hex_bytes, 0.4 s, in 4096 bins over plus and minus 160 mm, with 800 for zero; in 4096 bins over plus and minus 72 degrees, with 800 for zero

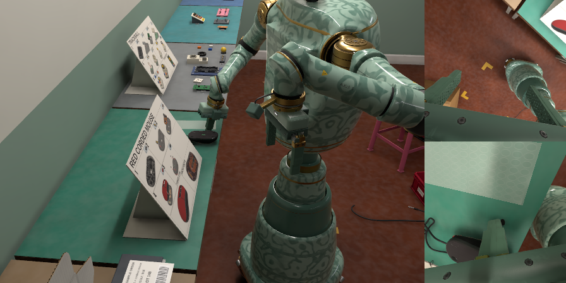R -23 889 1485, -23 97 -6, 91 23 35, 0. L 152 526 780, 0 100 0, -31 0 95, 110. Base. Camera 903, 0 53 85, 100 1 0

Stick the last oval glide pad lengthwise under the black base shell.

7F38A37DC7FE7C8736FFF800800800800800800000800800800
